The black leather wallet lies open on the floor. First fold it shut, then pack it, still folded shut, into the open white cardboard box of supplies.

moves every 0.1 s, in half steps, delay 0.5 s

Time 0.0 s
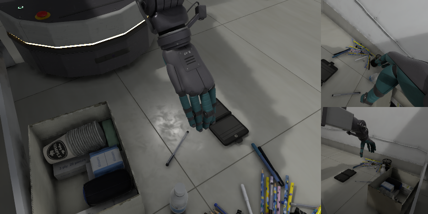C550 R517597330500600499550499414093t515490622i521603619m504605623r487605619l472601598e486541373

hold
Rt500498500i500502499
Rt500491498i500510495m500506497r500503499
Rt500482493i500519488m500512493r500507496l499506496
Rt501478486i500522484m500519487r500519488l498513490
Rt499482487i500515487m500518486r500520485l497519482
Rt498490490i500509490r500516487l497516482
Rt500496495m500508492r500507493
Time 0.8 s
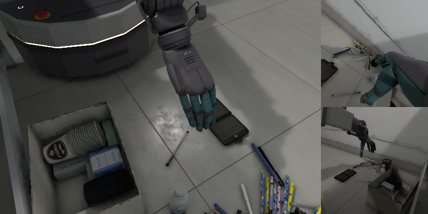C550 R517597330500600500550499414093t515487622i521607618m504606622r487606619l472601598e486541373

Rt500499497r500505495
Rt501500498i500500501m500501499r500501499l501500501
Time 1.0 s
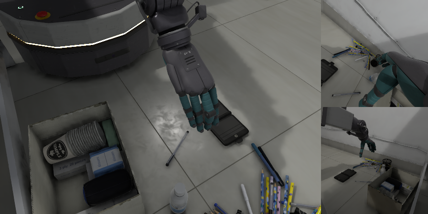C550 R517597330500600500550499414093t515473616i521621609m504617616r487614615l471608594e486541373

R503502501500498500500t500503501i500496504m500494505r500494505l502496505
R506506503498492501500t500507504i500492507m500491508r500490509l503494508
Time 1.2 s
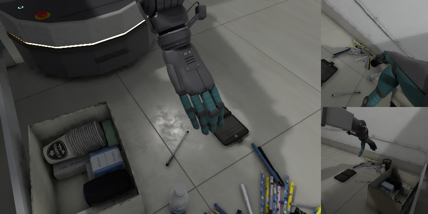C550 R517597330500600500550499414093t514464608i521628602m504627607r487627605l469620582e486541373

R513510506497484502500t501508507i500490508m500489509r500488510l503492509
R521516509496476500500t501510508i500489509m500489509r500489508l502492509
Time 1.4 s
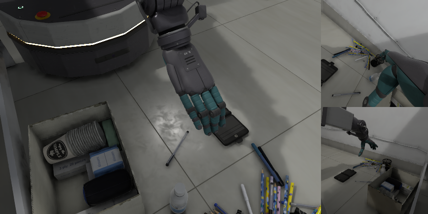C550 R517597330500600500550499414093t514463606i521630599m504630605r487629602l468623577e486541373

R528522512494470501500t500512508i500489508m500491507r500494504l501491508
R529524513494466501500t500505503i500495503m500496503r500496503l500497503
